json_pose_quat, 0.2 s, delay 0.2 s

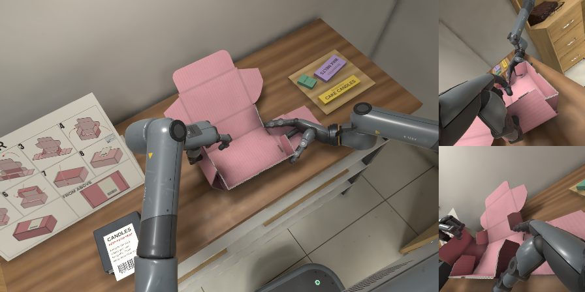R 507 -95 36, -6 96 -27, 99 3 -11, 96, tips 18 -16 121, 30 118 118, 6 137 115, -12 38 105. L 541 108 113, 2 -11 -99, -11 99 -11, 28, tips 17 -16 108, 27 -77 109, 6 -44 75, -13 -40 66. Base. Camera 158 201 858, 46 -15 -88, -43 -90 -7
{"right": {"position": [0.507, -0.095, 0.036], "rotation": [0.460, -0.580, -0.549, -0.388], "gripper": 0.096, "thumb": [0.018, -0.016, 0.121], "index": [0.030, 0.118, 0.118], "middle": [0.006, 0.137, 0.115], "ring": [-0.012, 0.038, 0.105]}, "left": {"position": [0.541, 0.108, 0.113], "rotation": [0.006, -0.055, 0.997, -0.054], "gripper": 0.028, "thumb": [0.017, -0.016, 0.108], "index": [0.027, -0.077, 0.109], "middle": [0.006, -0.044, 0.075], "ring": [-0.013, -0.040, 0.066]}, "base": [0.000, 0.000, 0.000]}

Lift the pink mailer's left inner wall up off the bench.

{"right": {"position": [0.506, -0.094, 0.030], "rotation": [0.466, -0.580, -0.545, -0.386], "thumb": [0.019, -0.014, 0.122], "ring": [-0.012, 0.040, 0.106]}, "left": {"position": [0.537, 0.166, 0.085], "rotation": [0.005, -0.055, 0.997, -0.056], "middle": [0.006, -0.044, 0.074], "ring": [-0.013, -0.040, 0.067]}}
